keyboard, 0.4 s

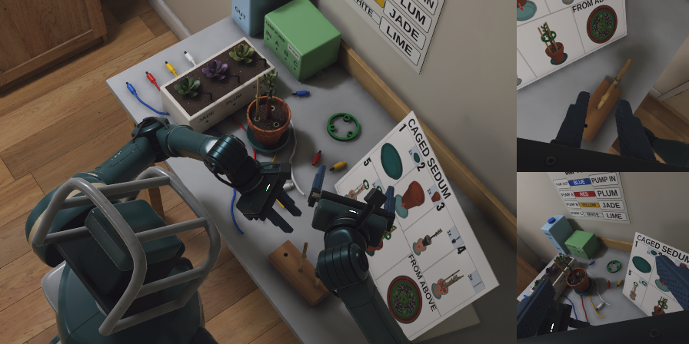R 193 1127 623, 20 40 89, 96 11 -27, 110. L 99 1375 676, 61 75 -27, -44 3 -90, 30. Base. Camera 1623, 2 87 50, 100 -2 0

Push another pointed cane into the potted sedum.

L> d4 f6 s11 e1
